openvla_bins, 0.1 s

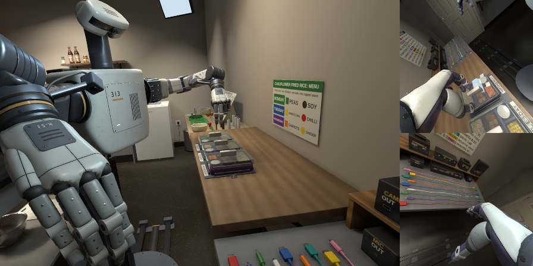R -129 115 254, 7 96 27, 83 9 -55, 96, tips 15 -12 123, 21 106 124, 4 106 125, -13 107 122, -28 104 102. L 79 -58 921, 7 97 25, -9 -24 97, 34, tips 15 -22 124, 24 -71 125, 7 -71 125, -10 -40 66, -21 -39 60. Base. Camera 400, -7 -96 -27

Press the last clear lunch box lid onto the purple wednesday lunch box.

done
